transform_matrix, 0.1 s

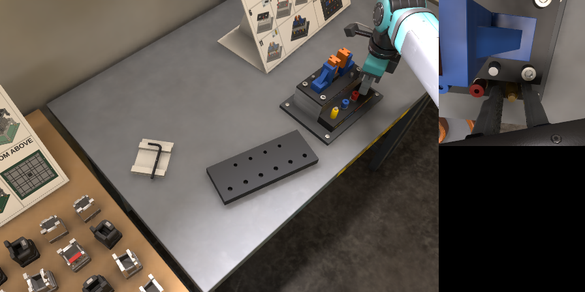R 521 -567 62, 0 0 -100, 14 -99 0, 25. Camera 428 200 823, 32 -44 -84, -81 -59 0
matrix: 0.990 0.140 -0.001 0.521 0.140 -0.990 -0.005 -0.567 -0.002 0.004 -1.000 0.062; gripper: 0.025

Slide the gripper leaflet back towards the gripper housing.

matrix: 0.990 0.140 0.000 0.520 0.140 -0.990 -0.005 -0.567 -0.001 0.005 -1.000 0.064
